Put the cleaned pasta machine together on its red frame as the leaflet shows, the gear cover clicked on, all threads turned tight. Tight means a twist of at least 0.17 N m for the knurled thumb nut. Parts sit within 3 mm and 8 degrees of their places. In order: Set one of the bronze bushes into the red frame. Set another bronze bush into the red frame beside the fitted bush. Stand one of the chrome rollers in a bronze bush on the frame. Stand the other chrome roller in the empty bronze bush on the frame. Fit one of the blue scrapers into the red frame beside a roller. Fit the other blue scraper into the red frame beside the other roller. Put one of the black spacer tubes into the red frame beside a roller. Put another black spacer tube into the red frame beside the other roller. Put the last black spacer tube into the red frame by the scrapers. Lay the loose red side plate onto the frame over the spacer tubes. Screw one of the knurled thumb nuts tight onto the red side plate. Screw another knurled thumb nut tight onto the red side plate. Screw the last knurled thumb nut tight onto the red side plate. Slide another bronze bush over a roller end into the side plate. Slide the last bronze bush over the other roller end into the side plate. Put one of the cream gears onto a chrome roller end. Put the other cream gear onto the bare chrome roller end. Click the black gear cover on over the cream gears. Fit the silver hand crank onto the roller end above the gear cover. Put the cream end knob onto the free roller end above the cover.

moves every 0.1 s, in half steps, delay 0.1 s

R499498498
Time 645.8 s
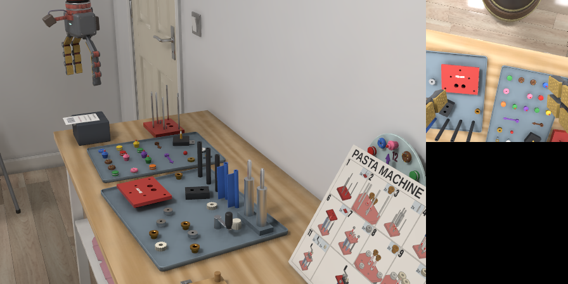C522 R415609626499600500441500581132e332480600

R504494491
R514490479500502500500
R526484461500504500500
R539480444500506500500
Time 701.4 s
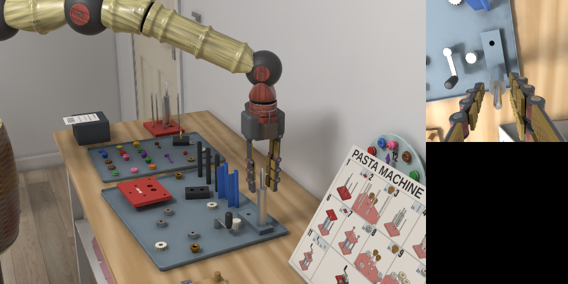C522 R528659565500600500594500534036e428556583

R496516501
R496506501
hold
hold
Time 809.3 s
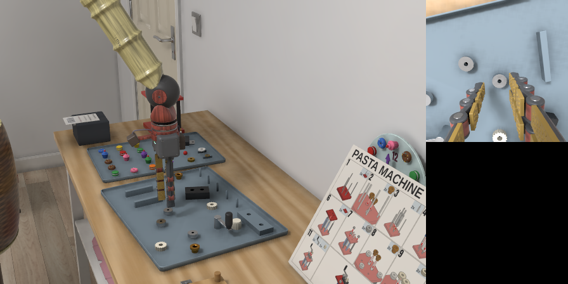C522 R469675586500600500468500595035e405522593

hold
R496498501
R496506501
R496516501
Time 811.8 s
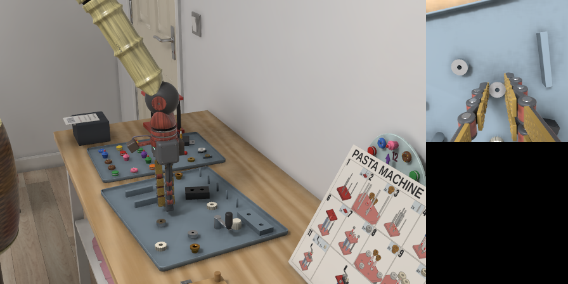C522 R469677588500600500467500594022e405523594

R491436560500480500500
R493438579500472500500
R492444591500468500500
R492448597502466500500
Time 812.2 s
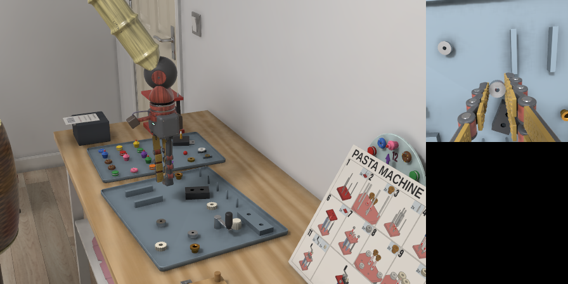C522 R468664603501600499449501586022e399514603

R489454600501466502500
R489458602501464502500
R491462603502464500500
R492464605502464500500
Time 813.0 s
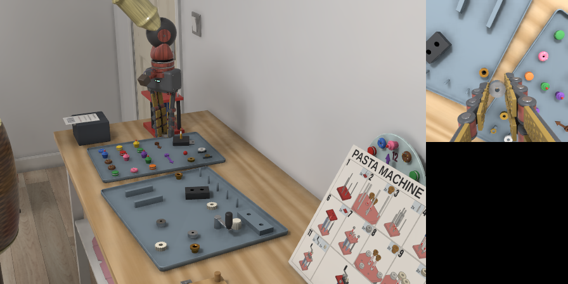C522 R464649648499600500413500548022e391508624

R490472607500462500500
R490474607502464500500
R490474605502464500500
R490476605502462500500
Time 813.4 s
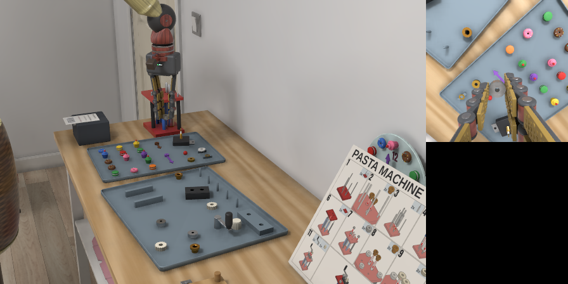C522 R463644671499600499403499523022e389508635

R492476607502462499500
R492476607502462499500
R490478605502464500500
R490480605502464500500
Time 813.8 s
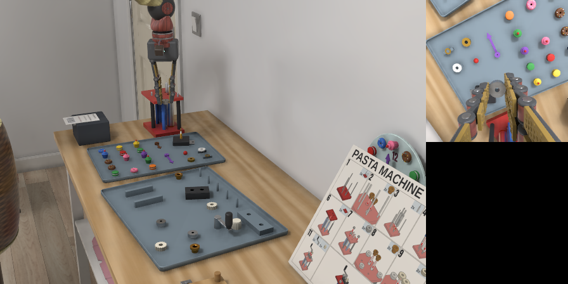C522 R461640694500600499400499494022e388512646

R490480605502462500500
R492480605502462500500
R492482605502462500500
R491484603502462500500
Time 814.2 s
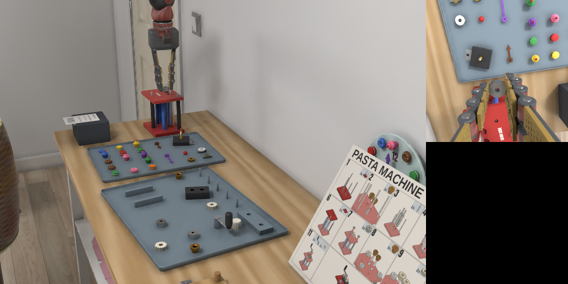C522 R460637715499600499405499470022e388516654

R491484603502464499500
R491486603502464499500
R491486603502462500500
R491490601502464500500
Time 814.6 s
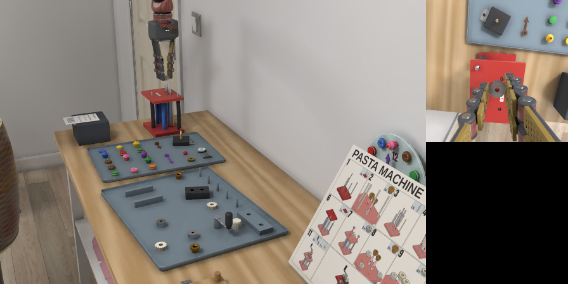C522 R458634741499600499419498442022e389529670

R494492591502468499500
R493496577502472499500
R494500556502478500500
R497508538502484500500
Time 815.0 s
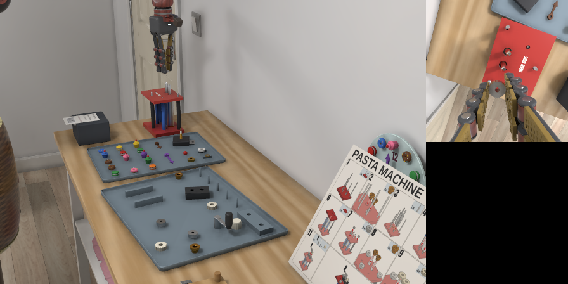C522 R457634758499600499432498427022e390539678

R498526518
R497540503
R497538495
R499526496
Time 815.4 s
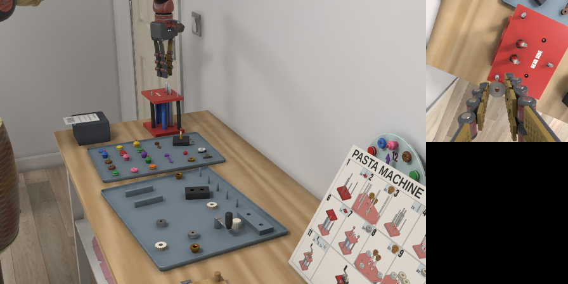C522 R457642762499600499435499424022e391549682

R499512496
hold
hold
hold
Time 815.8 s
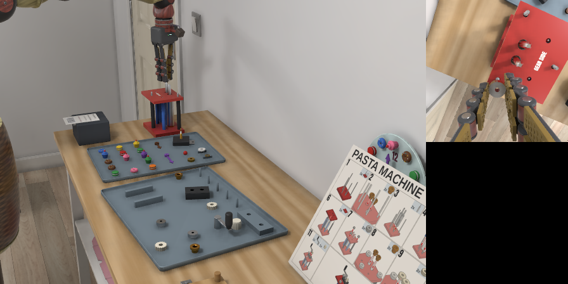C522 R457644762499600500435499424022e391550683

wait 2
R498498493
R498496491
R498496491
hold
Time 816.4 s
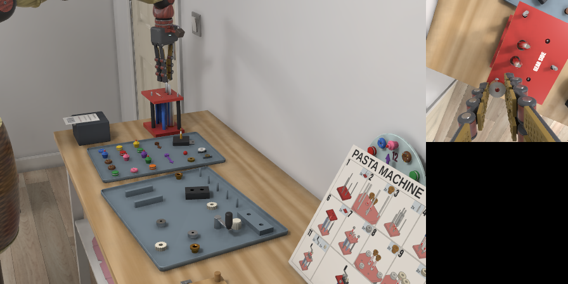C522 R457644761499600499435499424022e391549682

hold
hold
R499498496
R501500494
R501504494
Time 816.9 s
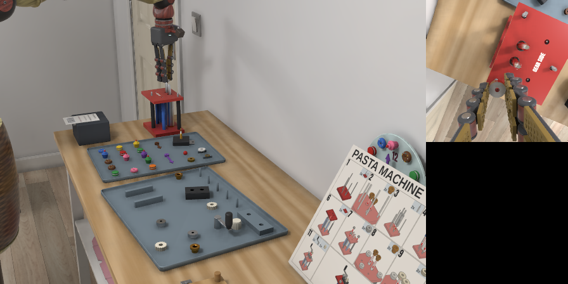C522 R457644761499600499435499424022e391549682

R501506496
R499506496
R499506496
R497504495500498498500
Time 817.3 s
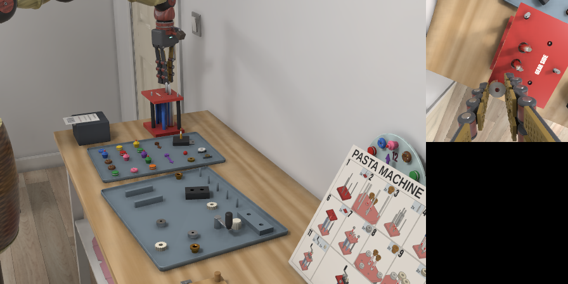C522 R458646761499600499435499424022e392551683

R497506495
R497508495
R499506496
R499502496
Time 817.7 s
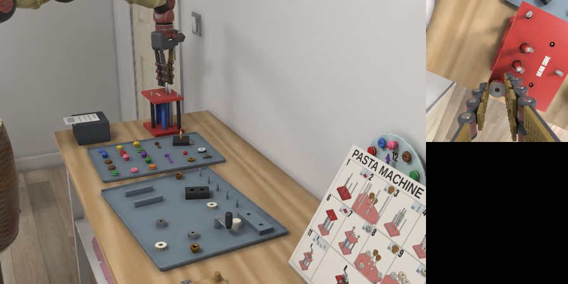C522 R457649761500600500436499423022e391552683

hold
hold
hold
R497498495500546500500
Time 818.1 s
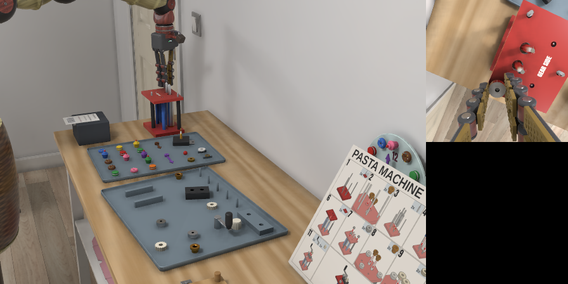C522 R457649761499600499436499423022e391552683

R497498495500592500500
R497498495500608500500
R497498495500608500500
R497498495500608500500
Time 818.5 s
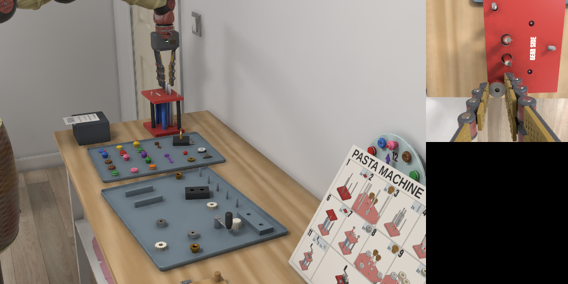C522 R457649761500600499403499476022e391552683

R497498495500610500500
R497498495500610500500
R497498495500608500500
R497496495500608500500
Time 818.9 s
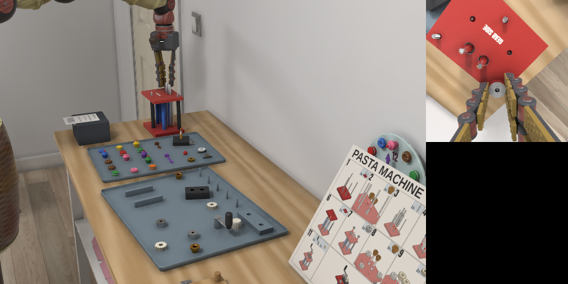C522 R457649761500600499411500545022e391551683

R497496495500610500500
R497496495500610500500
R497496495500610500500
R497496497500608500500
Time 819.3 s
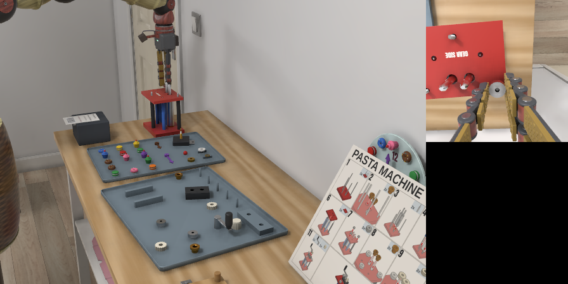C522 R457649761500600499480501598022e391551683

R497496497500608500500
R497496497500610500500
R497496497500610500500
R497496495500610500500
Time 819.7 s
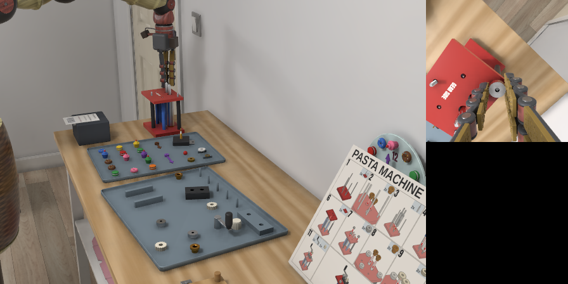C522 R457649761499600499558501582022e391552683

R499496496500608500500
R499496496500608500500
R499496496500610500500
R499496496500610500500
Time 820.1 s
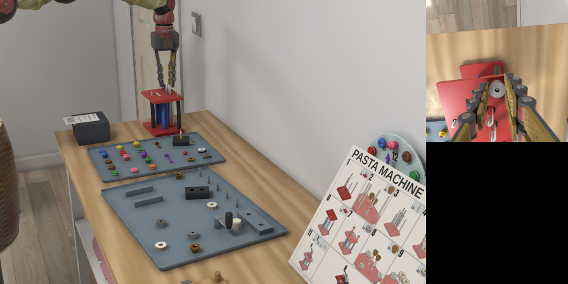C522 R457649761499600499599501515022e391552683

R499496496500602500500
R499496496500564500500
hold
hold
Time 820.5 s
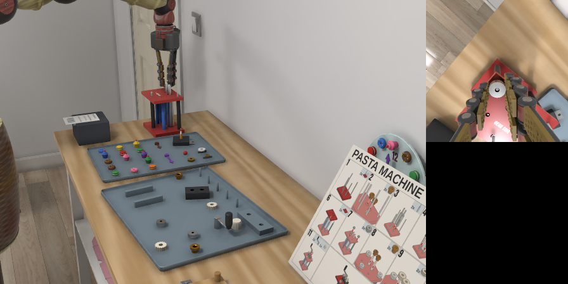C522 R457649761499600499591501459022e392552683

hold
R497496495500502498510
R497496495500502498509
R497496495500500500500
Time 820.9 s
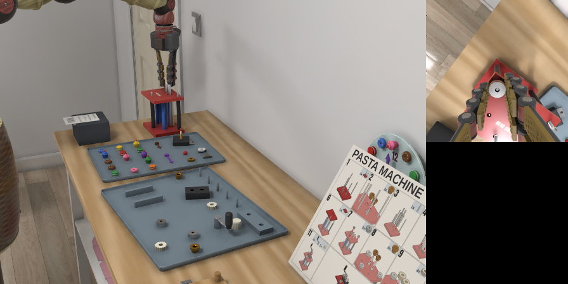C522 R457649761500600499590500457022e391552683

hold
R499496496
hold
R497496495500476500500
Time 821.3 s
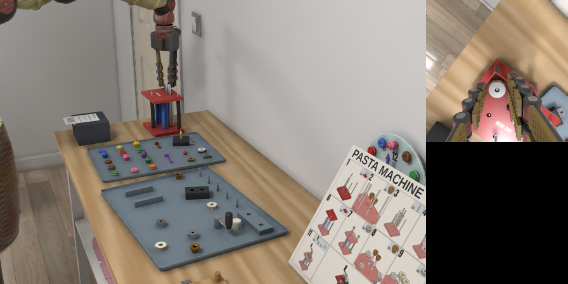C522 R457649761499600499590500457031e391552683

R497496495500434500500
R497496495500404500500
R497496495500394500500
R499496496502392500500
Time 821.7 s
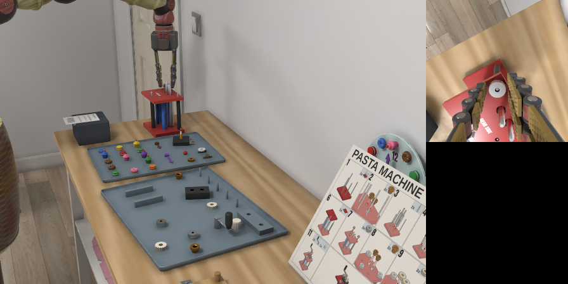C522 R457649761500600499599501517031e391552683

R499494496502392500500
R500494494500392500500
R497496495500392500500
R497496495500392500500
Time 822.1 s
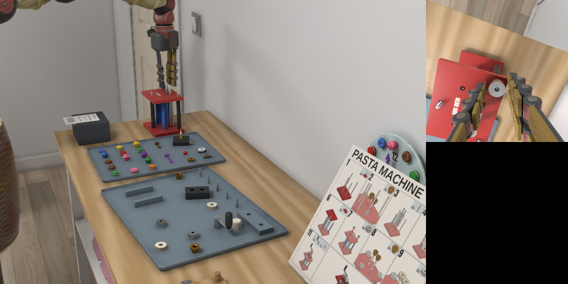C522 R457649761500600499556501583031e391551683

R497496495500394500500
R499496496500394500500
R499496496500392500500
R499496496500392500500
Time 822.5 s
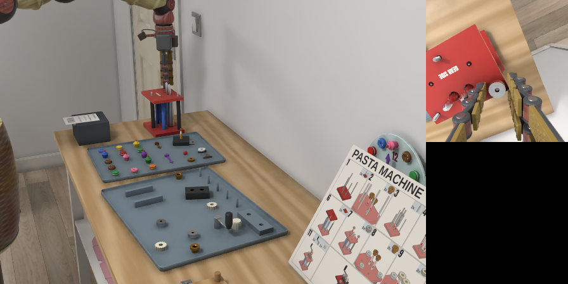C522 R457649761500600499480501598031e391551683

R497496495500392500500
R497496495500392500500
R497496495500394500500
R499496496500394500500
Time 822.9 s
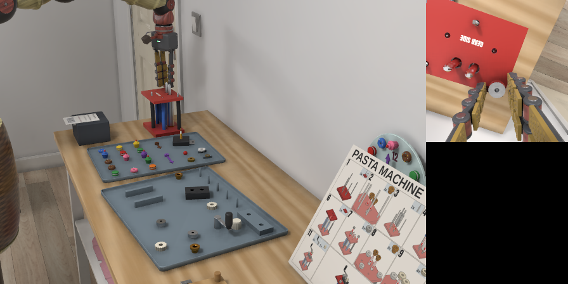C522 R457649761500600499416500555031e391551683

R499496496500392500500
R499496496500392500500
R497496495500392500500
R497496495500394500500
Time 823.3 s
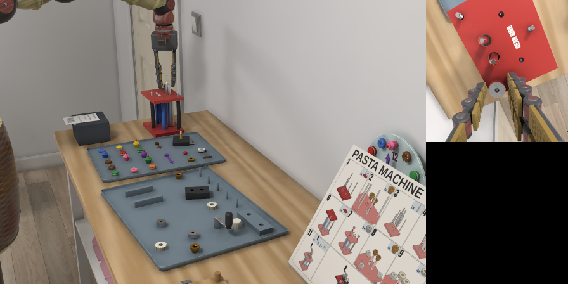C522 R457649761500600499402500478031e391551683

R499494498500394500500
R499494498500416500500
R497496495500458500500
hold
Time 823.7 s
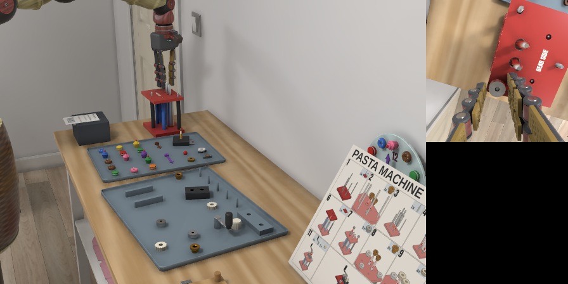C522 R457649761500600499430499428031e391551683

hold
hold
R499496496502500500487
hold
R499496496500500500500
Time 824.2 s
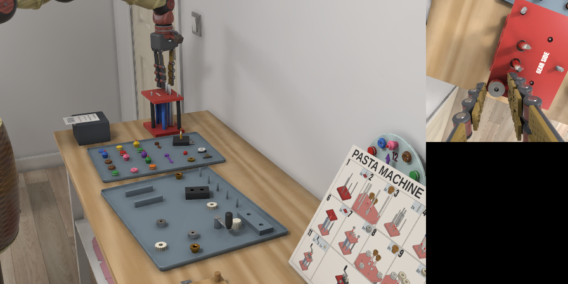C522 R457649761500600499431499428031e391551683

hold
hold
hold
hold
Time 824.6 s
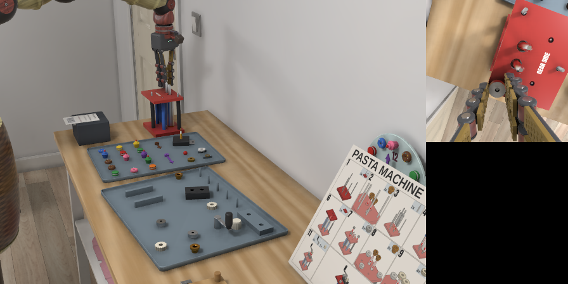C522 R457649761500600499431499428022e391551683

R497496495500500500495
R497496495500524500500
R497496495500566500500
R499496496500596500500
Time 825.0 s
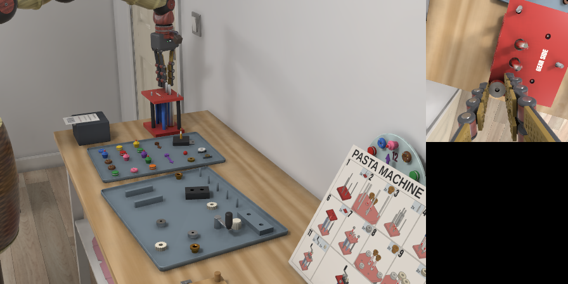C522 R457649761500600499416499445022e391551683

R499496496500606500500
R499496496500608500500
R499496498502608500500
R499496498502608500500
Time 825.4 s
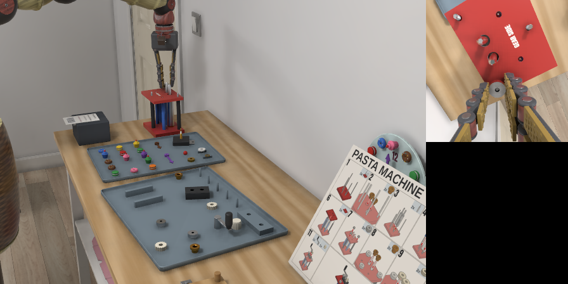C522 R457649761499600499402500521022e392552683

R499496498500608500500
R499496498500606500500
R499496498500606498500
R499496498500608498500
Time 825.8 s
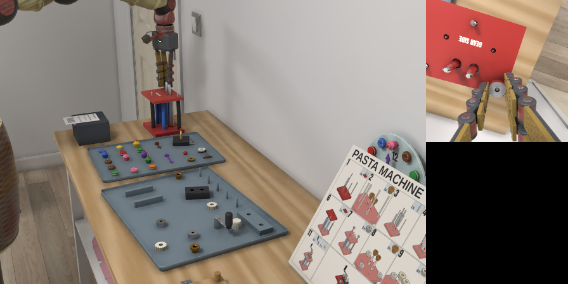C522 R457649761499600498446501584022e392552683

R499496498502608499500
R499496498502608499500
R499496498500608498500
R499496498500608500500
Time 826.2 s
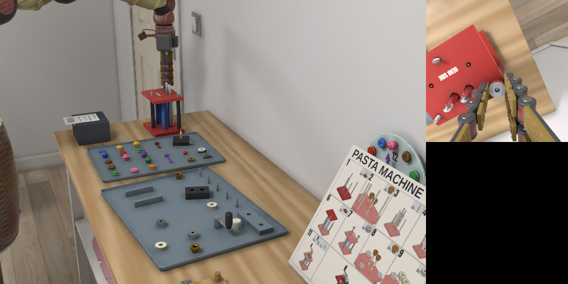C522 R457649761500600499523501597022e391552683

R499496498502608500500
R499496496502608499500
R499496498500606498500
R499496498500606500500
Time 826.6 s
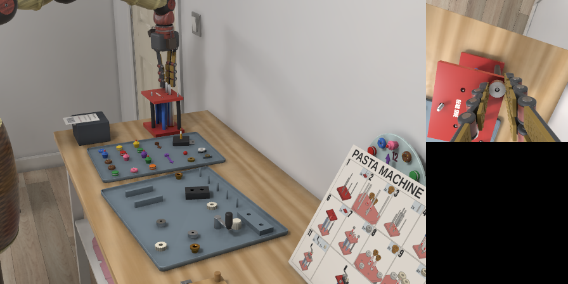C522 R457649761499600499580501559022e392552683

R499496498500608500500
R499496496500608498500
R499496496500608498500
R499496496500584498500
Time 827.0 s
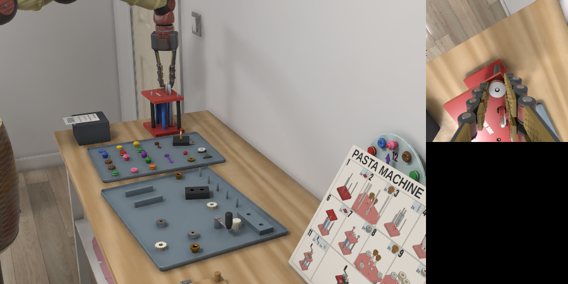C522 R457650761499600499597500474022e392552683

R499496496500542500500
hold
hold
R499496496500500498510
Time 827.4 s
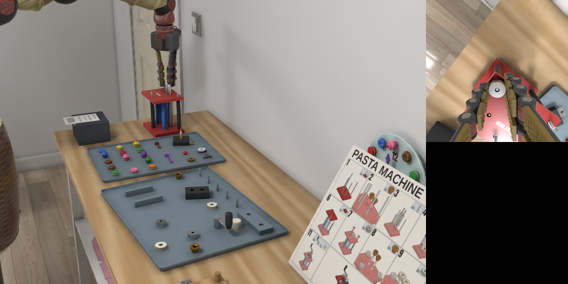C522 R457650761499600499590500457022e392552683

R499496496500500498509
hold
hold
hold
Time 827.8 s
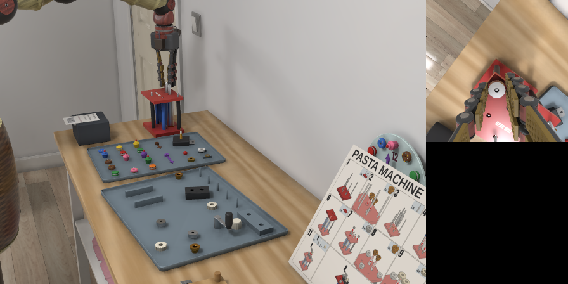C522 R457649761500600499590500457028e391552683

hold
R497496495502492500500
R497496495502454500500
R497496495500416500500
